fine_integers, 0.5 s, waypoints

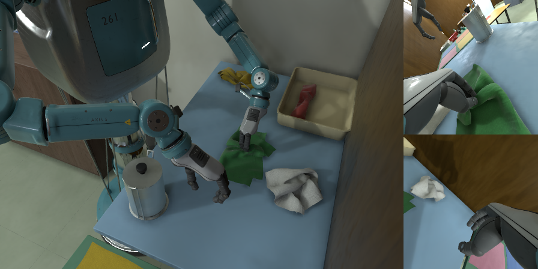R 531 -160 992, 0 0 -100, 97 25 0, 41, tips 15 19 124, 21 75 125, 4 75 125. L 446 158 831, 1 -4 -100, -32 95 -4, 0, tips 15 -43 122, 19 -56 124, 5 -56 124. Base. Camera 791 -495 1582, -45 55 -70, 77 63 0
53084,-15995,99242,-19199,-24865,-7,4107,1497,1881,12419,2103,7483,12527,383,7494,12523,44621,15754,83072,-5044,30917,-589,0,1465,-4310,12228,1939,-5642,12436,479,-5591,12404,0,0,0

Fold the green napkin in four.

53084,-15991,99242,-19197,-24865,-9,4093,1468,1934,12421,2094,7425,12522,391,7434,12514,44637,15896,82372,-5038,30906,-576,0,1764,-5510,11628,2039,-4742,12036,479,-5392,12204,-1,7,4
